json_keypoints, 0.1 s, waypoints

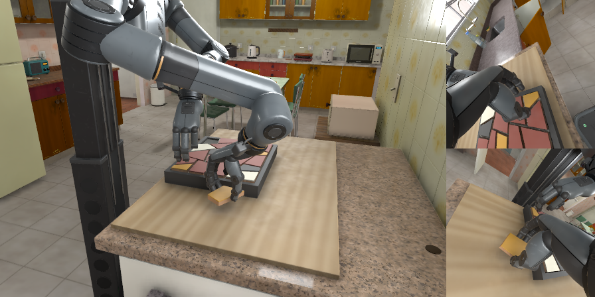R 374 -406 56, -1 1 -100, -76 66 1, 42, tips 17 16 124, 26 74 125, 6 76 125, -13 40 61. L 256 -276 97, 0 12 -99, -4 99 12, 42, tips 16 -17 124, 26 -76 124, 6 -76 125, -13 -40 66. Base. Camera 406 -1057 414, -5 93 -36, 100 6 2
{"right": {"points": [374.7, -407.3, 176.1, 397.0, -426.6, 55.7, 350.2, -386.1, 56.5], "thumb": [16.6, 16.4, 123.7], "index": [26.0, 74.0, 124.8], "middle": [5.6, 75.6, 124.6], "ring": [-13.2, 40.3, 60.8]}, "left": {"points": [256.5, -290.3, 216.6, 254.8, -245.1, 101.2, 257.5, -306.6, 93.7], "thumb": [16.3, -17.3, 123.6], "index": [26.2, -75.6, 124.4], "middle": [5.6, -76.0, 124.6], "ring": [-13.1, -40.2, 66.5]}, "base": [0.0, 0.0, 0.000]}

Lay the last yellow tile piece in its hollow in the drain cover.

{"right": {"points": [382.4, -401.5, 202.9, 399.1, -415.7, 82.6, 363.6, -384.5, 83.2], "thumb": [17.6, 30.3, 121.7], "index": [25.0, 67.4, 123.8], "middle": [5.6, 67.9, 122.7], "ring": [-13.2, 41.3, 57.8]}, "left": {"points": [272.2, -261.8, 247.4, 269.9, -205.2, 133.4, 273.0, -289.3, 123.1], "thumb": [16.3, -4.3, 123.6], "index": [27.2, -89.6, 124.4], "middle": [5.6, -90.0, 124.6], "ring": [-13.2, -40.2, 66.6]}, "base": [-0.1, 0.0, 0.000]}
